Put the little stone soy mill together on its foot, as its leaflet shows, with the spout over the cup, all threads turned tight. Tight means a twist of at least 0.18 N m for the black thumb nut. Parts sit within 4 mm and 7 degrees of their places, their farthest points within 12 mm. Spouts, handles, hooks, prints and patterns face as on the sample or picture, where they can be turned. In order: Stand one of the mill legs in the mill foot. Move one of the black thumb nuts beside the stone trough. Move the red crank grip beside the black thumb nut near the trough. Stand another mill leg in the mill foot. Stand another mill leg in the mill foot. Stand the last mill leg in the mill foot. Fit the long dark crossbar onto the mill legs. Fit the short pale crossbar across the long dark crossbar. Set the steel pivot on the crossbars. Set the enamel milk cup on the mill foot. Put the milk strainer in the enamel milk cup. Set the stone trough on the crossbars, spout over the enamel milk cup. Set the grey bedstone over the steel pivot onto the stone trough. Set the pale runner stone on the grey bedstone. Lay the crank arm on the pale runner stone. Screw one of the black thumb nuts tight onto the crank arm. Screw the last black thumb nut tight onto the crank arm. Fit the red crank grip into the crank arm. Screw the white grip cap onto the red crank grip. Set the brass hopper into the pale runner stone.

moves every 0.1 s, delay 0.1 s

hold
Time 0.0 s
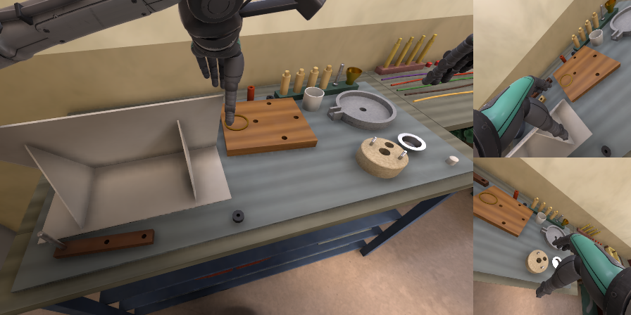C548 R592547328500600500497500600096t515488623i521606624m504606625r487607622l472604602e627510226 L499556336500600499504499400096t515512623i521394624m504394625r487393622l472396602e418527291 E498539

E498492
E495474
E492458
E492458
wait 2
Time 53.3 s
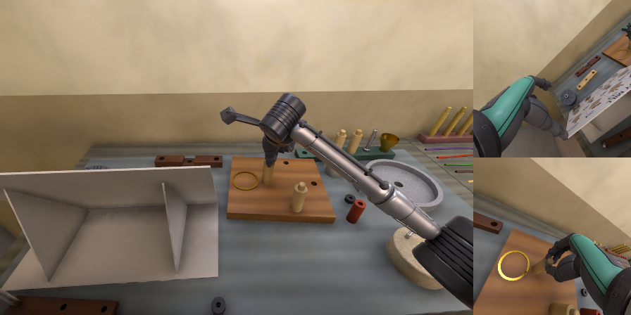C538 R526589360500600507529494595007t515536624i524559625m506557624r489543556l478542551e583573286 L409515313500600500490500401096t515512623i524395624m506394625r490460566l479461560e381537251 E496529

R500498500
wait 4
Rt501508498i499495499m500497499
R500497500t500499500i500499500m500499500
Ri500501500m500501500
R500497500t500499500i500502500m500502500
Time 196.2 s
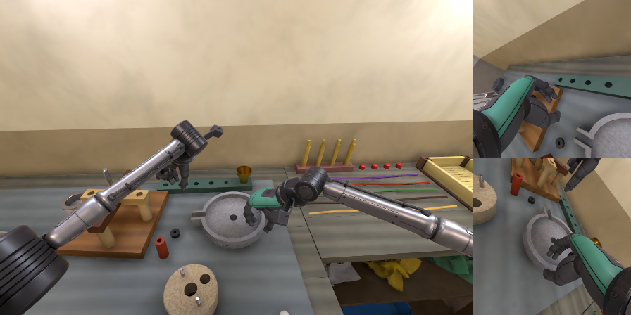C534 R520623348500600499420501559029t515525625i524568625m506568625r490540566l478540559e603567280 L462607371500600499576499435027t515474624i524432625m506432625r491460566l479461560e431571286 E496529

L539528505501496500500t500501500
L533524504501497500500
L522516503501498500500
L514510502
L506504501500499500500e507495502
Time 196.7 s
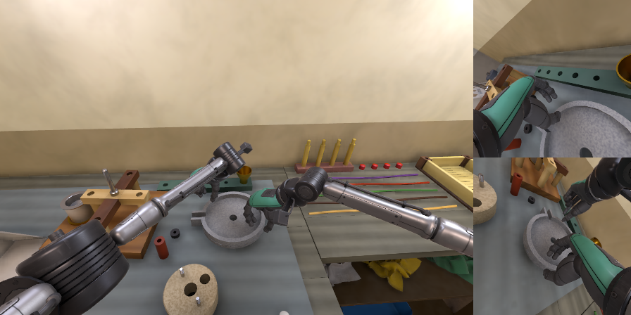C534 R520623348500600499420501559029t515525625i524568625m506568625r490540566l478540559e603567280 L479621373500600500580500440028t515475624i524432625m506432625r491460566l478461560e451570288 E496529

Re500496502 Le501496502
hold
hold
hold
hold
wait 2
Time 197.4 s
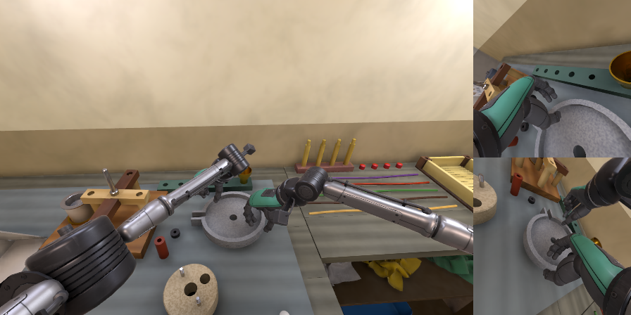C534 R520623348500600499420501559029t515525625i524568625m506568625r490540566l478540559e603565281 L482622374500600500581500441028t515475624i524432625m506432625r491460566l478461560e453569289 E496529

R501499500
hold
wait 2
R500506500 L500507500
R501513500t500504500i500497500m500497500 L500514500t500498500i500503500m500502500e502498500
R501514500t500506500i500495500m500495500 L500515500t500496500i500505500m500504500e501497501
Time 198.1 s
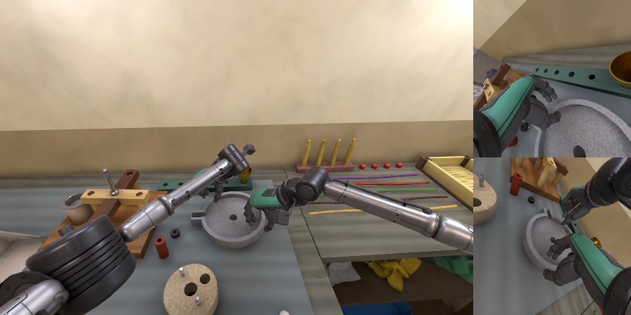C534 R520623348500600499420501559029t515525625i524568625m506568625r490540566l478540559e603566281 L482623374500600500581500441028t515475624i524432625m506432625r491460566l478461560e453569289 E496529

R500510500i500495500m500495500 L500509501i500505500m500504500e501497501
R499506499t500505500i500495500m500495500 L500505500t500496500i500505500m500504500e501499500
Rt500505500i500495500m500495500 L500501500500500499500t500497500i500505500m500504500
Rt500505500i500495500m500495500 Lt500497500i500505500m500504500
Rt500505500i500495500m500495500 Lt500497500i500506500m500504500
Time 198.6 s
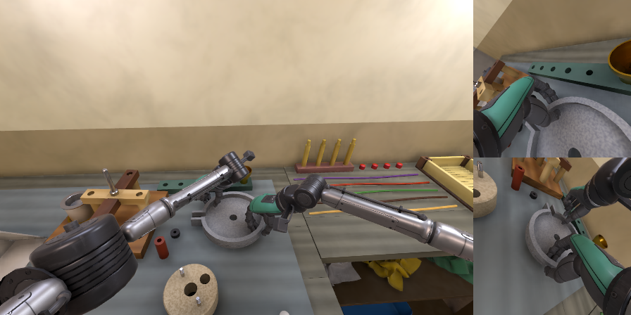C534 R520628348500600499420501559014t515532625i524561625m506561625r490540566l478540559e602567280 L482628374500600500581500441017t515470624i524438626m506437625r491460566l478461560e454568289 E496529

Rt500505500i500495500m500499500 L500500499t500497500i500506500m500504500
Rt500501500 Lt500496500i500506499m500504500
Rt501512496i499495498m499494497r500500499l501500499 Lt500496500i500501499m500505500
Rt503523490i498490495m499488494r500500497l501500497 Lt500501500m500505500
Rt503523490 Lt500495499i499505499m500502499r500500499
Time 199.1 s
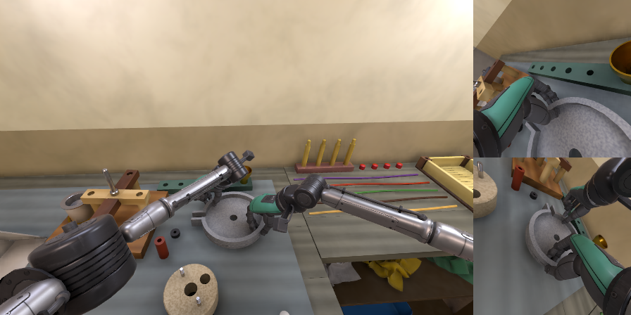C534 R520628348500600499420501559008t515535625i524557626m506559626r490540566l478540559e602567280 L482628374501600500581499441009t515467624i525444626m506443625r491460566l478461560e453568289 E496529

Rt503523491i498489496m500489495r500500497 Lt501484494i498511497m500506496r500500497l501500498
R500498500r500500497l500500498 L500499500t503472489i496516494m499511493
R499492500l500500498 L499493500t503470487i496517493m499513493r500500497l501500497
R497484500r500500497l500501498 L497484500t503470487m499513493r500500497e491491504
R490471500t502524490i497488495m498488494r500500497l501501498 L491471500l500500497e482488506
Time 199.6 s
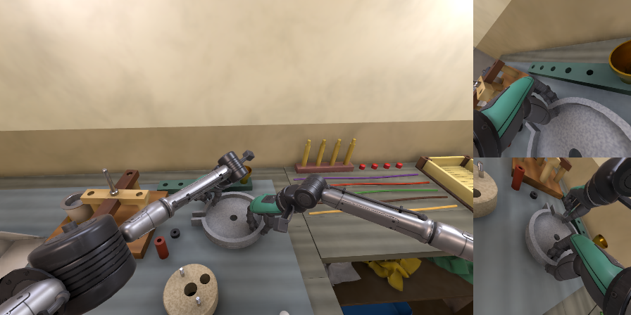C534 R520628348501600499420501559006t515537624i525557625m507558625r490540561l479540555e602567280 L482628374501600499581499441005t515465624i524445626m506444625r491460564l479461558e453568289 E496529

R484461499t503527488i496487494m498487494l500501498 L485460499t503470486r499500497e475487505
R477455497500501500500t503530486i496486494m498486493r500501498l500501498 L478455498r499500497l500500498
R473456497t504531486i497485494m499485493l500500498 L474455499500501500500l500499498
R471458498r499501499l500501498 L472458499r500499497l500499498
R470460498500501500500r499501499 L471460499500501500500
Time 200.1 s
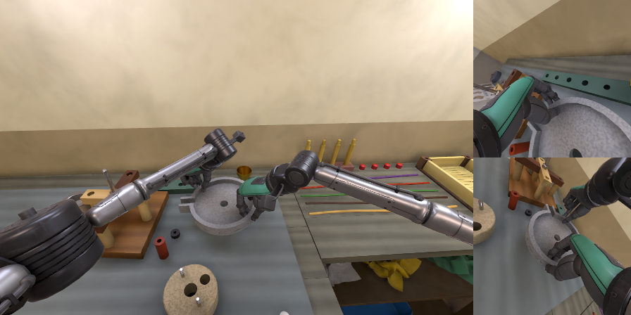C534 R513613347500600499420501560006t514537624i523556625m505558625r491540558l479541553e599563285 L475613374500600500581500441005t516465624i526445626m507445624r490460560l479460555e440563291 E496529

R470460498 L471460498500501500500t503470486l500499498
R470461497501501500500 L471460498500501500500
R469461497t503531485r500502499 L470460498500501500500i494517492r500499499l500499498e476484498
R468461497500501500500 L469462498e476483497
R468462497 L469462498500502500500
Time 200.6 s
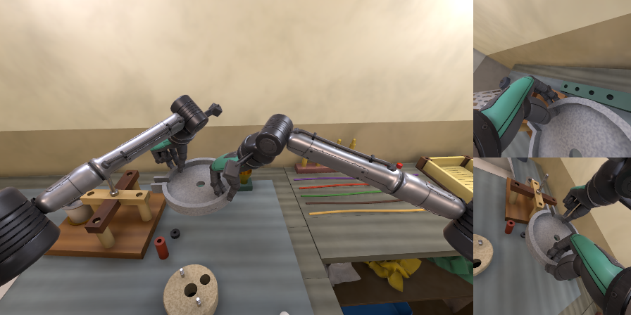C534 R495592347501600500421501561005t515537625i525556625m506557625r490542557l478542551e588558294 L458591374500600500580500440005t516465624i527446626m508445625r490459557l478459552e427557290 E496529

R468463497500501500500 L469462498m498512494r500499499
R467464497 L468463498
R465466497500501501500e467480512 L466465498500501500500
R461473497500501501500e464481510 L462472498500502500500
R457481497501502500500e460485507 L459480498
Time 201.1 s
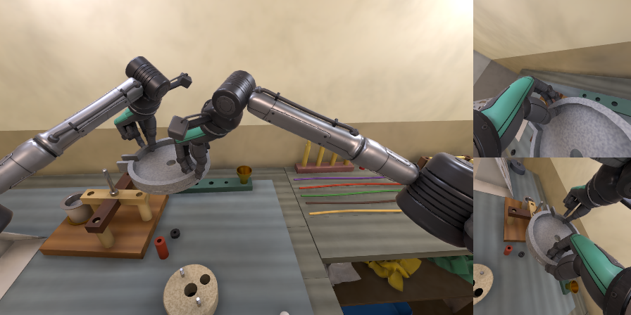C534 R478574346500600499422501563005t515536625i525556625m506557625r490543556l478542551e572549301 L440574373500600500579500438005t518466624i530446625m508445625r490458556l478458551e416549288 E496529

R453489496e457489504 L456489498500502500500
R452495496500501501500e456491501 L454495497t502469485i490517492m498511494r499499500
R453500496500501501500e456493498 L454500497500502500500
R454502496501502501500e457489496 L456502498
R458505496e464485494 L461506498
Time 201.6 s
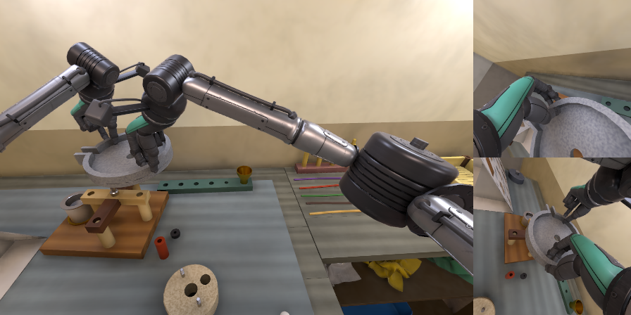C534 R454570345500600499424501564005t515536625i525556625m506557625r490543556l478542551e550543302 L417570373500600499577500436005t517465624i528446626m508445625r490457556l478458551e405547281 E496529

R465506497e467482494 L466506497500501500500
R476504498e477486494 L476504498
R486501498e485491496 L486502498501501500500
R495499498500501501500e494496498
Re498498500 L501497498
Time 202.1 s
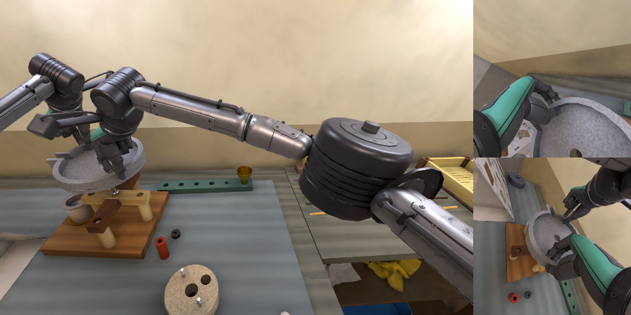C534 R438574344500600499424501565005t515536625i525556625m506557625r490543556l478542551e535537299 L402574373500600499576499435005t517465624i528446626m507445625r489457556l478458551e400548276 E496529

hold
Lt503469486i491519491
Ri496485493m500487493
hold
hold
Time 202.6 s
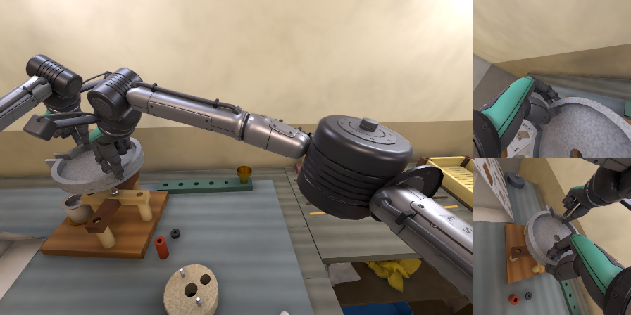C534 R436574344500600499425500566005t515536625i525556625m506557625r490543556l478542551e534536299 L401574373500600500576500435005t517465624i528446626m507445625r489457556l478458551e399549276 E496529

R501498498499500501500 L502497498498500501500
R502500499497499503500e502500502 L502498498497500503500
R502501499496499503500 L502499498497500503500
R502500499497500503500e504497501 L502500497497500502500
R501500498 L501500498
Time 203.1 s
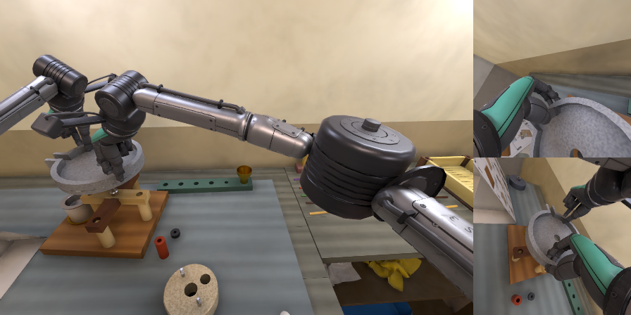C534 R437575344497600496425501566005t515536625i525556625m507557625r490543556l478542551e535536300 L401575373497600496576500435005t517465624i528446626m507445625r489457556l478458551e400548277 E496529

R501501498e500495501 L501501498
R501504498e499498501 L501504497
R501505499 L501505498i491520490m498510495
R501508499 L502507499
R501510498 L502509498
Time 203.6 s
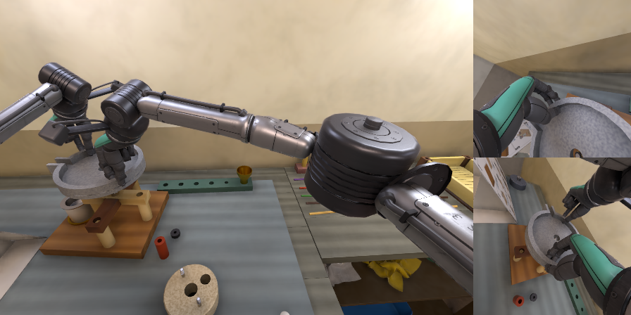C534 R437579344496600495425500566005t515536625i525556625m507557625r490543556l478542551e536536300 L401579373496600495576499435005t517465624i526445626m507445625r489457556l478458551e401549277 E496529

R501512498 L501511498t505469486i495519491m499511495
R500513498 L500513498
R500514499 L501513498
R501514498 L501513498i499518492
R501513498 L501512499
